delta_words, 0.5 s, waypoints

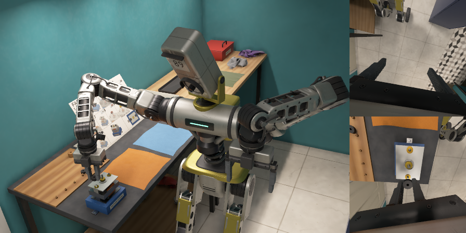R -368 813 1056, 0 100 -1, 98 0 -20, 23. L 171 635 763, 0 100 0, 89 0 -46, 110. Base. Camera 970, -3 47 88, 100 7 0

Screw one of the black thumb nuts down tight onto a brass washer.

R down 16 tipaway 0 close 8 L right 0
